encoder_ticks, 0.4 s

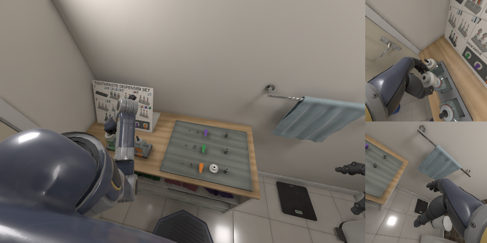R joints 50 34 -13 117 35 -115 -17, 411 -360 335, 0 0 -100, 100 9 0, 96, tips 15 -12 123, 21 106 124, 4 106 125, -13 107 122, -28 104 102. L joints 54 19 -23 98 -30 -105 66, 333 515 186, 0 0 -100, 32 -95 0, 40, tips 15 -20 124, 24 -75 125, 6 -74 125, -10 -43 56, -22 -42 51. Torso joints 713. Base. Head 26 50. Camera 102 34 770, 57 28 -77, 44 -90 0
2619,2435,1897,3379,2446,737,1854,96,15,-12,123,21,106,124,4,106,125,-13,107,122,-28,104,102,2659,2266,1789,3168,1709,857,2805,40,15,-20,124,24,-75,125,6,-74,125,-10,-43,56,-22,-42,51,713,0,0,2048,2345,2618

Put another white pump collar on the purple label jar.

2619,2435,1897,3379,2446,737,1854,96,15,-12,123,21,106,124,4,106,125,-13,107,122,-28,104,102,2658,2237,1792,3135,1704,910,2833,25,17,-37,120,23,-65,123,6,-66,123,-10,-43,56,-22,-42,51,713,0,0,2048,2345,2618
